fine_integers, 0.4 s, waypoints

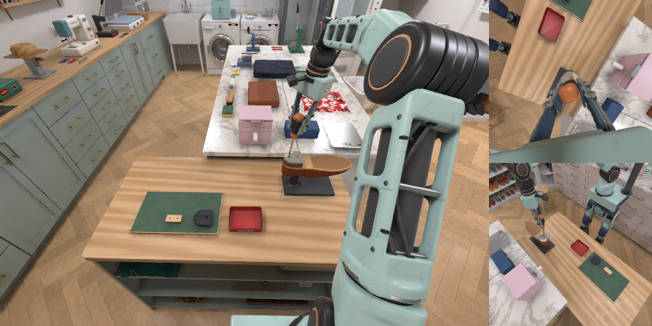R 626 -35 344, 3 13 -99, 74 66 11, 31. Base. Camera 3 136 765, 72 1 -70, 2 -100 0
62571,-3523,34445,-12695,-28366,-2005,3145,0,0,0

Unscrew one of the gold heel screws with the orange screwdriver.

62186,-3666,34486,-20719,-23169,-3498,0,-11,20,0
